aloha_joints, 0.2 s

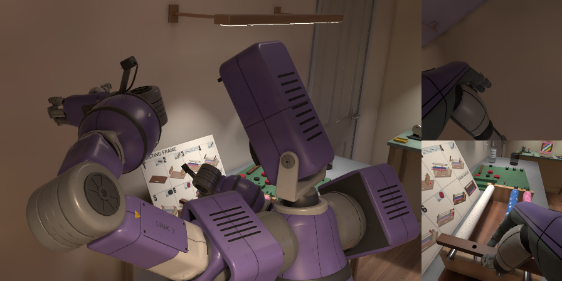R joints 65 16 -44 89 0 -107 113, 609 -154 135, 46 13 -88, 26 -97 0, 5, tips 16 33 124, 15 61 125, 6 45 64, -10 42 58. L joints 34 123 24 132 -112 69 1, 407 301 590, 96 -27 0, -26 -93 28, 96, tips 15 12 123, 21 -106 124, 4 -106 125, -13 -107 122. Torso joints 514. Base. Camera -537 607 805, 79 -54 -30, -55 -83 4
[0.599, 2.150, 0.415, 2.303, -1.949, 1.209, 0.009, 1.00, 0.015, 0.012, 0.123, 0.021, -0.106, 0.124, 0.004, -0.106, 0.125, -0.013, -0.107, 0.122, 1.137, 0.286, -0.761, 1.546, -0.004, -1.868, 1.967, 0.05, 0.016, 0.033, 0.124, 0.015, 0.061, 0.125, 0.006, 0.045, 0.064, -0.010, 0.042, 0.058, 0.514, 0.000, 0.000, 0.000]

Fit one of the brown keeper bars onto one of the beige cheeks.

[0.599, 2.150, 0.415, 2.303, -1.949, 1.209, 0.009, 1.00, 0.015, 0.012, 0.123, 0.021, -0.106, 0.124, 0.004, -0.106, 0.125, -0.013, -0.107, 0.122, 1.129, 0.286, -0.762, 1.546, -0.005, -1.864, 1.970, 0.00, 0.017, 0.040, 0.122, 0.016, 0.054, 0.123, 0.006, 0.045, 0.064, -0.010, 0.042, 0.058, 0.514, 0.000, 0.000, 0.000]
